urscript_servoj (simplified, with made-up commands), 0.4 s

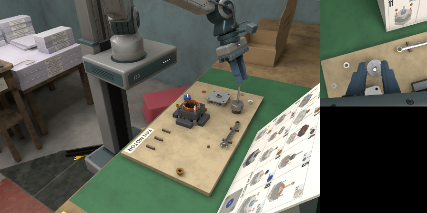R joints 52 54 77 118 -89 53 -107, 592 16 155, 44 -3 -90, -5 -100 0, 22. Torso joints 527. Camera 890 -704 545, -57 61 -55, 75 65 -5
servoj([0.9040, 0.9379, 1.3352, 2.0577, -1.5527, 0.9187, -1.8744])
rq_move(204)
set_torso([0.527])

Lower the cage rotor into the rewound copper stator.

servoj([0.8992, 0.9450, 1.3189, 2.0651, -1.5747, 0.9096, -1.8550])
